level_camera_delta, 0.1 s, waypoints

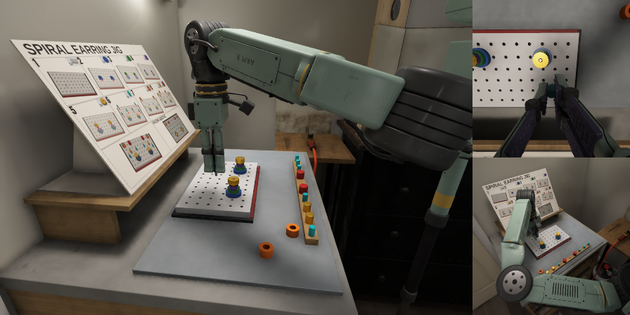R -48 228 522, 1 100 0, -15 1 -99, 9. Base. Camera 345, 0 38 92, 100 1 0

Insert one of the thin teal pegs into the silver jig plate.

R473506491500500501491 B500500500
